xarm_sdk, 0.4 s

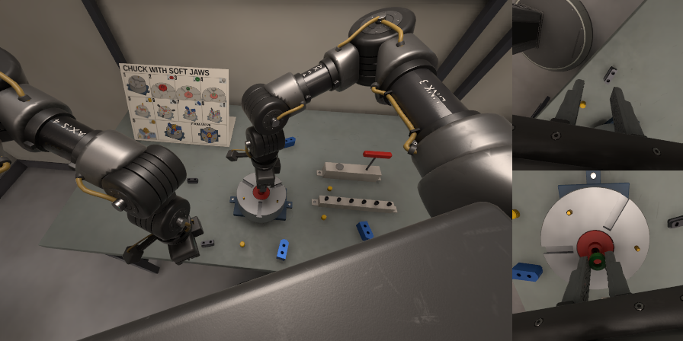R 432 -139 946, 1 0 -100, 98 -20 1, 21. L 301 92 973, 0 1 -100, 99 13 0, 36. Base. Head -17 56. Camera 118 -20 1510, 54 -17 -82, -30 -96 0
right.set_servo_cartesian([431.8, -138.5, 945.7, 179.4, -0.1, 78.4])
right.set_gripper_position(160)
left.set_servo_cartesian([301.2, 92.0, 972.6, 179.9, -0.3, 97.5])
left.set_gripper_position(276)
base.move(0.0, 0.0, 0.0)
head.move(-17.3, 55.6)

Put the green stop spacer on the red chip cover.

right.set_servo_cartesian([429.2, -136.1, 943.0, 179.5, -0.2, 78.4])
right.set_gripper_position(7)
left.set_servo_cartesian([301.6, 91.0, 972.5, 179.9, -0.4, 97.5])
